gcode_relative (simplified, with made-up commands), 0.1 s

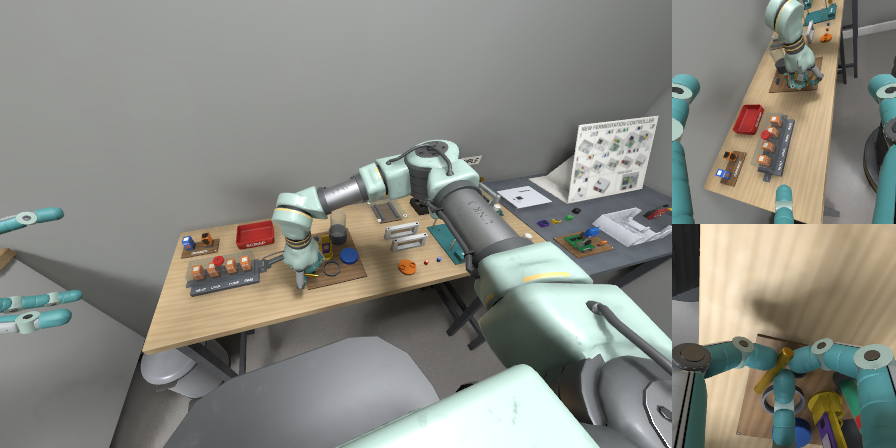R 466 -51 40, 2 0 -100, 95 -32 2, 10, tips 0 -15 132, 10 7 131, -11 6 131. L 378 278 323, 33 -85 -42, -91 -41 9, 142, tips 0 82 147, 71 -41 147, -71 -41 147. Base. Camera 104 -23 583, 68 -23 -70, -31 -95 0

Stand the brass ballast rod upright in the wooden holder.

T1 G91 G1 X1.3 Y-0.3 Z2.5 A3.1 B-1.5 C-0.2 S0.0
